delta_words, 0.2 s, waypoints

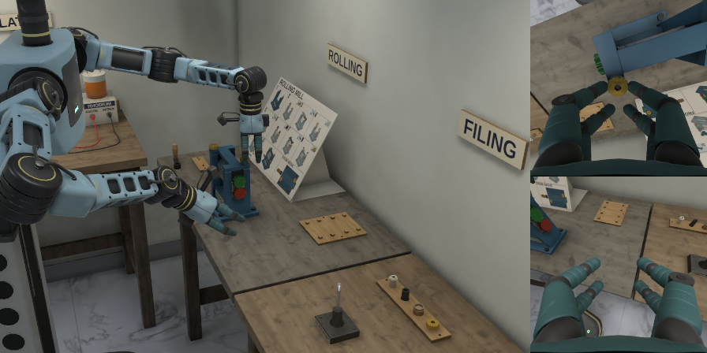R -89 704 1228, 61 64 47, 61 0 -79, 47, tips 19 -31 131, 19 32 131, -19 31 131, -19 -31 131. L -41 694 1564, 0 100 0, -7 0 100, 24, tips 19 19 131, 19 -21 131, -19 -13 131, -19 15 130. Base. Camera 1681, 0 44 90, 100 0 0

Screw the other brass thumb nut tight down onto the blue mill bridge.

R right 0 close 1t500500500i500500500m500500500r500500500 L left 3 near 13 cw 40 close 18t500479490i500530486m500527485r500474486 B500500500
